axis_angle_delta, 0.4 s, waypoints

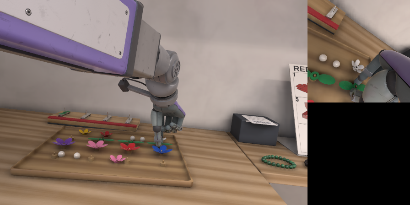R 690 -125 22, 0 0 -100, 99 -13 0, 0, tips 15 38 121, 16 61 122, 7 33 77, -8 29 70, -17 31 60. Base. Camera 77 -215 225, 97 18 -16, 20 -98 9

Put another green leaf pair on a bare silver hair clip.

position: 0.0 0.0 1.1; rotation: 0.15 0.06 0.99 0.9; thumb: 0.1 0.7 -0.2; index: 0.1 -0.6 -0.1; middle: 0.0 0.0 -0.4; ring: 0.0 0.0 -0.4; little: 0.0 0.0 -0.1
base: 0.0 0.0 0.0
